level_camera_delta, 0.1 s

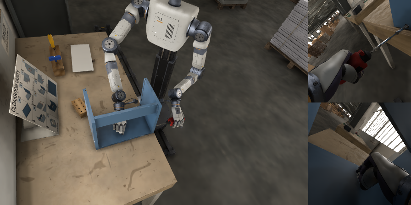R -25 1013 580, 8 88 -46, 14 -47 -87, 0, tips 21 44 80, 17 49 125, 6 43 74, -10 40 66, -22 39 60. L 312 1074 710, 1 98 -18, -32 17 93, 2, tips 15 -36 122, 21 -58 124, 5 -47 121, -13 -51 121, -28 -89 109. Base. Camera 1888, 13 76 63, 99 -16 0

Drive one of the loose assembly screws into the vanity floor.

R501524503503499500500t500500500i502488494m500500501r500500500l500500500 L493500495500500498498t504475490i499514495m500501500r500501499l501498499 B500500500
